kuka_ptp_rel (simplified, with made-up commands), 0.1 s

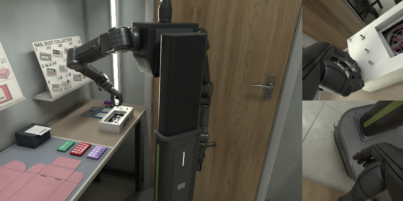R joints 1 21 -118 36 -32 -17 27, 0 -291 511, 29 -49 -82, -41 71 -57, 81, tips 13 -10 103, 18 89 104, 3 90 105, -11 90 102, -24 88 86. L joints 66 35 -107 79 119 -51 -94, 427 115 835, 1 0 -100, 48 88 1, 11, tips 15 -28 104, 20 -51 105, 5 -53 106, -9 -35 47, -18 -35 43. Torso joints 831. Base. Camera -882 588 1400, 81 -46 -36, -48 -88 2

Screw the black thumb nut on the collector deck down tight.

R: PTP_REL {A1 0.17, A2 0.24, A3 -0.20, A4 0.59, A5 0.45, A6 -0.30, A7 -0.34}
L: PTP_REL {A1 0.97, A2 -2.77, A3 -1.36, A4 -2.66, A5 -0.18, A6 -4.65, A7 -6.62}
L: GRIP(0.2)
